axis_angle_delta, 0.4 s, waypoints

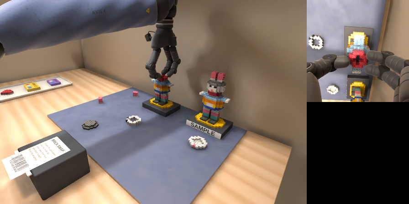R 937 -215 148, 1 0 -100, 100 1 1, 29, tips 0 -27 159, 15 25 160, -15 25 160. Base. Camera 416 -639 356, 67 60 -43, 68 -74 2

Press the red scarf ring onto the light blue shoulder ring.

position: 0.0 0.0 -0.8; rotation: 0.95 -0.32 -0.03 0.1; gripper: 1.4; thumb: 0.0 0.8 -0.3; index: 0.0 -0.6 -0.2; middle: 0.0 -0.6 -0.2
